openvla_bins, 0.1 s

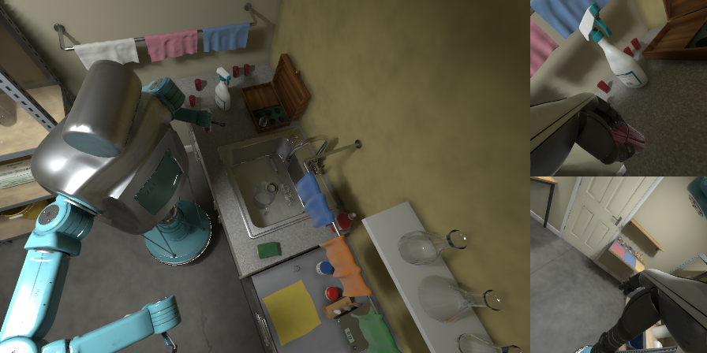R -373 443 790, -15 39 91, -97 14 -21, 96, tips 15 -12 123, 21 106 124, 4 106 125. L -305 -276 1371, -15 39 91, 18 91 -37, 34, tips 15 -21 124, 21 -70 125, 4 -70 125. Base. Camera 1278, 15 -39 -91

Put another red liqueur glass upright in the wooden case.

128 128 128 128 128 128 255 128 128 128 128 128 128 128 128 128 137 124 125 127 130 132 51 128 128 128 128 128 128 128 128 128 128 128 128
